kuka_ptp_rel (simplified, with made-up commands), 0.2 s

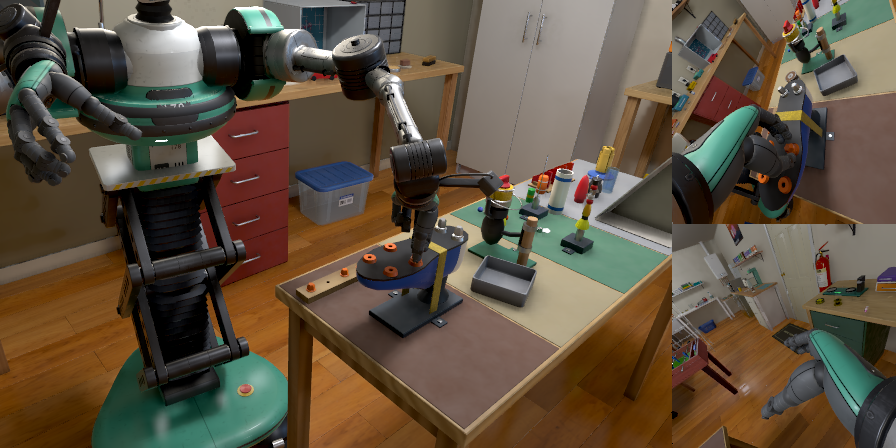R joints 62 64 -35 133 -141 78 -60, 527 -187 409, 63 56 -54, 70 -72 6, 96, tips 15 -12 123, 21 106 124, 4 106 125, -13 107 122, -28 104 102. L joints 103 20 -115 48 97 -113 158, 564 275 174, 0 0 -100, 71 -71 0, 21, tips 15 -29 124, 24 -65 125, 7 -65 125, -10 -40 66, -21 -39 59. Torso joints 266. Base. Camera 1136 -254 614, -75 47 -46, 51 86 5

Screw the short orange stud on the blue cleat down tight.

R: PTP_REL {A1 0.08, A2 -0.08, A3 -0.03, A4 0.07, A5 -0.04, A6 0.15, A7 0.03}
L: PTP_REL {A1 0.29, A2 0.56, A3 -0.07, A4 1.34, A5 -0.50, A6 0.38, A7 -0.58}
L: GRIP(11.7)
L: SET_thumb({thumb_x 0.1, thumb_y -4.9, thumb_z 0.0})
L: SET_index({index_x 0.0, index_y 5.2, index_z 0.0})
L: SET_middle({middle_x 0.0, middle_y 4.8, middle_z 0.1})
